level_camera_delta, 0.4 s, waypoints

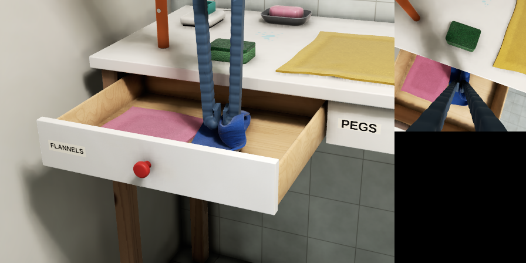R 33 531 1219, 1 100 2, 97 0 -22, 5. Camera 1314, -1 42 91, 100 3 0

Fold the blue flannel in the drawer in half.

R500506500500500500501
